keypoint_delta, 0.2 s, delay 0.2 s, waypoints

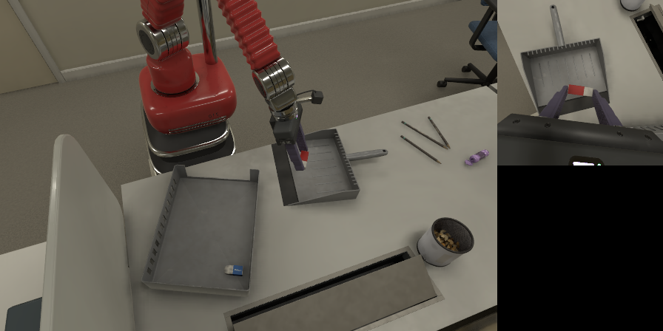R 136 695 561, 33 94 -9, -25 -1 -97, 61. Camera 791, -2 79 61, 100 2 0

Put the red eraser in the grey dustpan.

R531524543500500488499501509
